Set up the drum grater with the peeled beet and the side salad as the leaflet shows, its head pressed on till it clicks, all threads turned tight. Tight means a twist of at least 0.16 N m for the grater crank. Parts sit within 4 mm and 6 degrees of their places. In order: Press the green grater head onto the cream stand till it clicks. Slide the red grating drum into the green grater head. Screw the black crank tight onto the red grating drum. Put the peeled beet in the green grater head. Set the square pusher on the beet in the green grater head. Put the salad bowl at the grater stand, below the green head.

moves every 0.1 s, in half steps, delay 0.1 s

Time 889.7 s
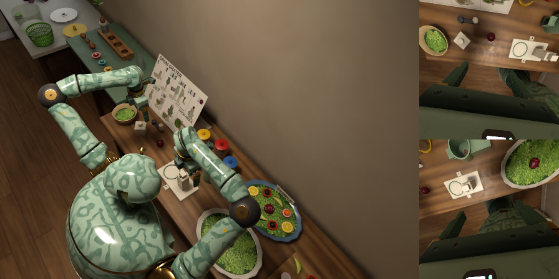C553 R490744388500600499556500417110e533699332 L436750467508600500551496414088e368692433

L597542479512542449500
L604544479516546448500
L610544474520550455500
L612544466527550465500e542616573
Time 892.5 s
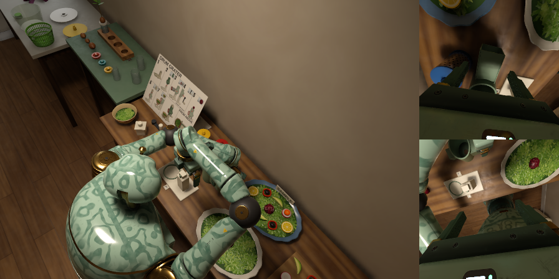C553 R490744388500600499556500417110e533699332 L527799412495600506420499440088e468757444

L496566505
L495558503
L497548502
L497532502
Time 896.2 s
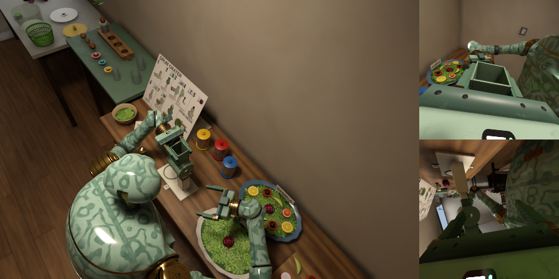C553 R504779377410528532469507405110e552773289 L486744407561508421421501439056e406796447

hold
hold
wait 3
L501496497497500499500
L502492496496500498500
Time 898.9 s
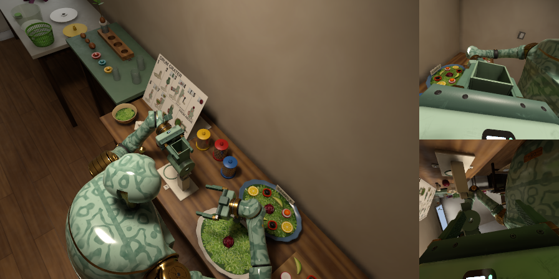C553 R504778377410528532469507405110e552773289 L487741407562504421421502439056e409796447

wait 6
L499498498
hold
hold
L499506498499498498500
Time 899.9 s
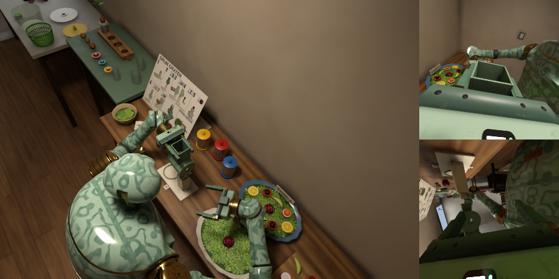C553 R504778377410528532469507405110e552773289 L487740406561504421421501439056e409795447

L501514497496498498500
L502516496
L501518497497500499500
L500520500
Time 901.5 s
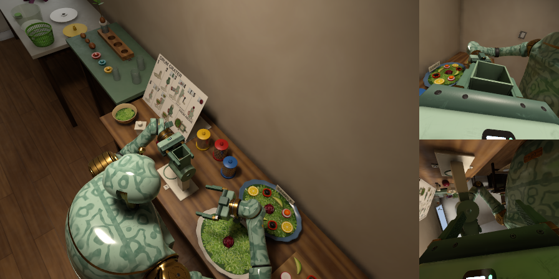C553 R504779377410528532469507405110e552773289 L487750406562501422422501438056e405803438

L501496502
hold
hold
hold
hold
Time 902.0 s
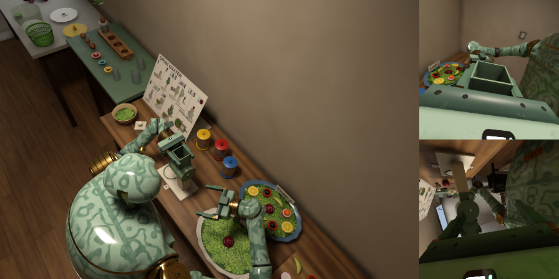C553 R504778377410528532469507405110e552773289 L488750406562501422422500438056e406803438

L497496499500500500522
R502502496500500500490 L497498499
R517504486495504496500 L495502503
R539508472486508493500 L491502508
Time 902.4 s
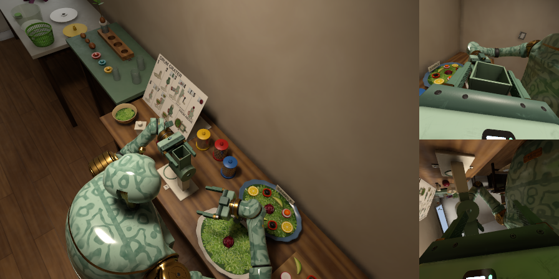C553 R504779377410529532468507405100e552773289 L487750406562500422422501438078e405803438

R567514448473516484500 L487498516
R590520430462524475500 L479496523
R602522422454532471500 L474496529
R605524423450540468500 L473496532
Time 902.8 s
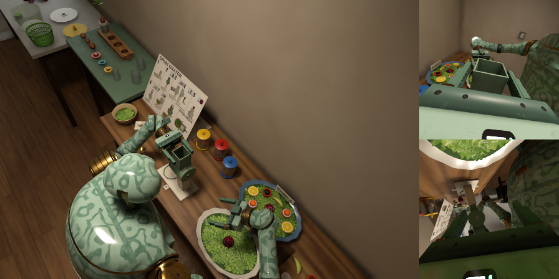C553 R521782364420549536454491411100e553765276 L484750411562501422422500438078e402802439

R606524424452546467500 L473496532
R607524426454550468500 L473494532
R607526426459552467500 L471490532500498500500e480490506
R610526427463554467500 L472484531500496500500
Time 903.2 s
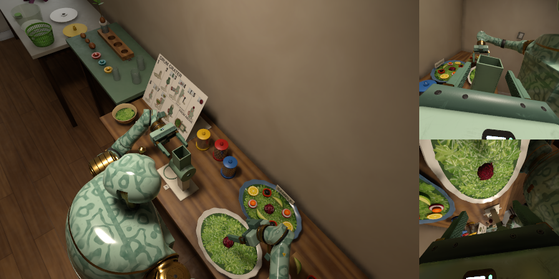C553 R544787348449577537423478440100e551753261 L478749418563501422422500437078e396799441

R614528426468556466500 L479464516500492500500
R614526426474556469500 L486446500500488500500
R608524428481550472500 L486446486502488499500
R598522434486542476500 L484456477500492500500
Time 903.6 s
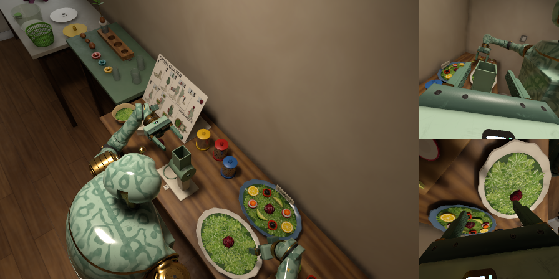C553 R568793332483593532403489480100e547747250 L474740421568501427427500432078e393795444

R572516452491528482500 L489472481
R543508471495516489500 L492484488
R520504487498508494500 L495492496
hold
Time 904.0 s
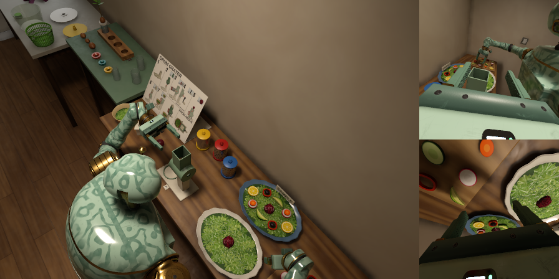C553 R581796322499596529400499499100e544746246 L471735418570501429429500430078e391792447

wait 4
R498498501
hold
hold
hold
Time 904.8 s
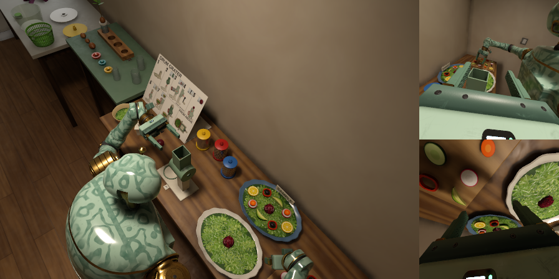C553 R581796322500596529400500500100e544746246 L471735418570501428428500430078e391792447

R500494500 L499494498
R500482500e498488501 L498482497502500499500e487474502
R499466498e496476501 L496468498e474452501
R496454498e494468502 L494456499e474440501
R496448498e494466502 L497448499e480436506
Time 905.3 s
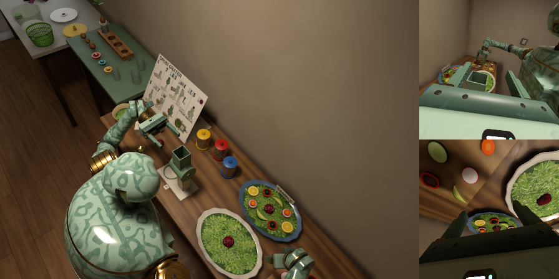C553 R582792323500596529400500499100e543744246 L471730417570501428428501430078e389787448

R500450500e495464503 L500448500e484438506
R502454499e495464503 L500454500e488446501
R500456500e495462503 L500456500e489450498
R498458501e495462503 L500458500e491452497
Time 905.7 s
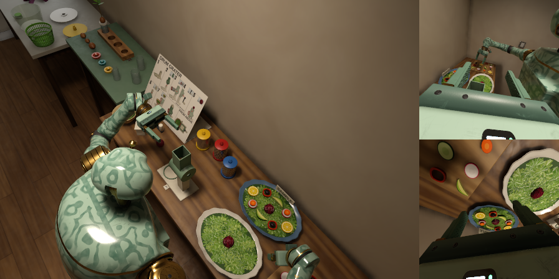C553 R581781322500596529400500499100e542736247 L471720417570501428428501430078e385773449

R500460500e495464503 L500460500e491452497
R500460500e495464503 L501460502e489450498
R500466500e495464503 L501464502e489454495
R500478500e495470503 L500476500e490466492
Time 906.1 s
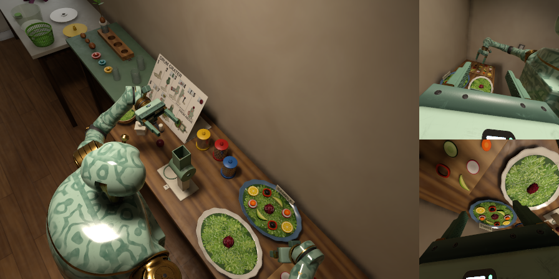C553 R581772322500596529400500499100e541727248 L471710417570501428428501430078e383762448

L500492500e492484496
R500500500 L501500502
hold
hold
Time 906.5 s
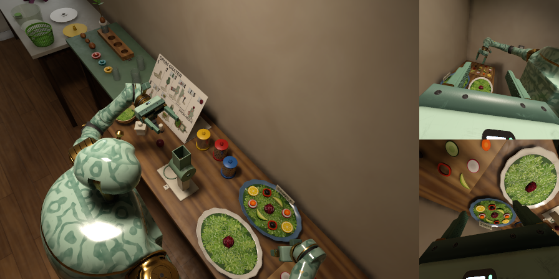C553 R581770322500596528400500499100e541724248 L471708417570501428428501430078e382758447

hold
B500501500
B501505502
B502512506
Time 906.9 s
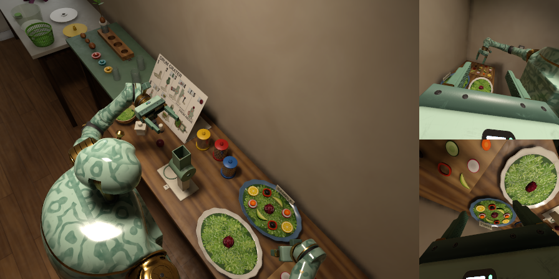C553 R581769322500596529400500499100e540724248 L471708418570501428428501430078e382758447

B503521510
B504529513
B505537515
B506543518
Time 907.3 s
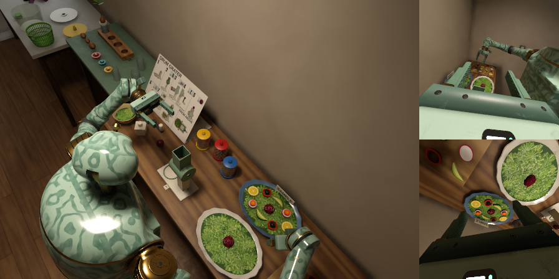C553 R578770334499596529400500497100e539724259 L465708426572501430430501428078e375757454

B507549522
B507554524
B507559525
B508562527
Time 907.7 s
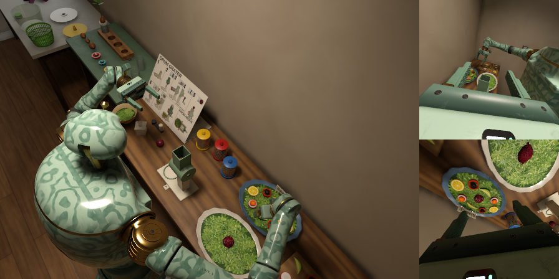C553 R567770363497596528400500490100e533724285 L449708448576501435435501424078e357757469

B508564528
B508565528
B508564528
B508563527
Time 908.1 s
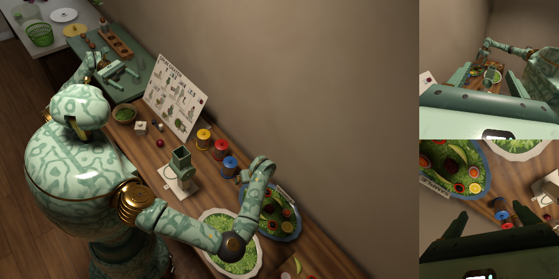C553 R553770395495596528401500483100e523724319 L429708471581501441441501419078e332757487

B508560526
B508557524
B507550522
B506545520
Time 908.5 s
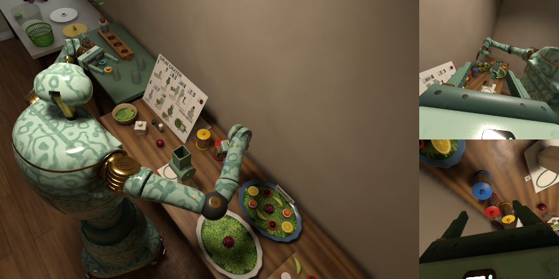C553 R531769433493596527403500474100e511724350 L401708497586501448448501414078e307757503

B505539517
B504532514
B504524511
B503516507
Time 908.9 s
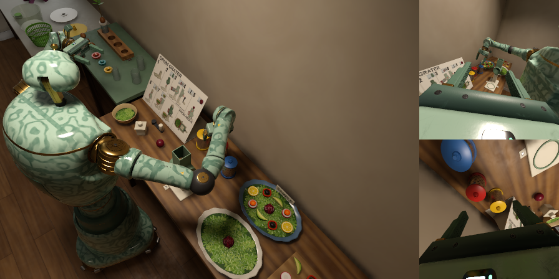C553 R517769454491596527405500469100e501724371 L383708511588501453453501412078e290757512

B501508503
hold
hold
hold
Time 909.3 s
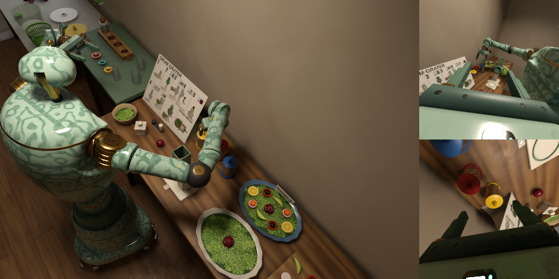C553 R514769459491596527405500468100e499724376 L379708515589501454454501411078e285757514

hold
hold
hold
hold
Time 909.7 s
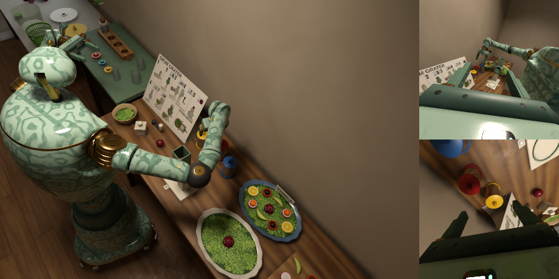C553 R514769459491596527405500468100e499724376 L379708515589501454454501411078e285757514

hold
R509508499
R522520497
R542538494
R557550491
